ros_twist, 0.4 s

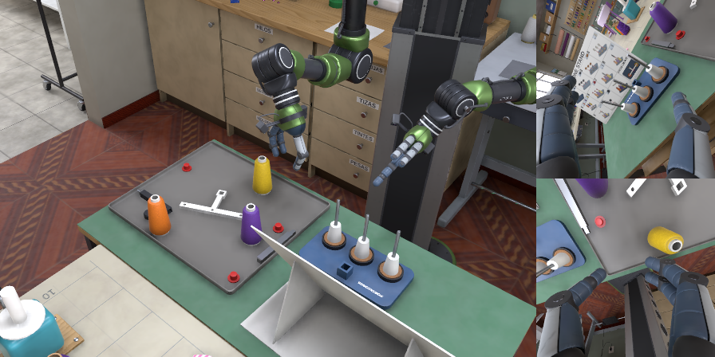R 399 -275 992, -2 -2 -100, -58 -81 3, 54, tips 0 -36 145, 12 35 147, -12 35 147. L 376 -33 999, 87 -41 -28, -42 -30 -86, 126, tips 0 75 145, 12 -74 147, -12 -74 147. Base. Camera 1405 45 1787, -73 -27 -63, -35 94 0

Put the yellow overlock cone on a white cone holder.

right_twist: {linear: {x: -0.067, y: -0.142, z: -0.058}, angular: {x: 0.01, y: -0.02, z: -0.34}}
right_gripper: {position: 0.053}
right_thumb: {thumb_x: 0.000, thumb_y: 0.000, thumb_z: 0.000}
right_index: {index_x: 0.000, index_y: 0.000, index_z: 0.000}
right_middle: {middle_x: 0.000, middle_y: 0.000, middle_z: 0.000}
left_twist: {linear: {x: 0.000, y: -0.001, z: 0.000}, angular: {x: 0.00, y: 0.00, z: 0.00}}
left_gripper: {position: 0.126}
left_thumb: {thumb_x: 0.000, thumb_y: 0.000, thumb_z: 0.000}
left_index: {index_x: 0.000, index_y: 0.000, index_z: 0.000}
left_middle: {middle_x: 0.000, middle_y: 0.000, middle_z: 0.000}
cmd_vel: {linear: {x: 0.000, y: 0.000}, angular: {z: 0.000}}
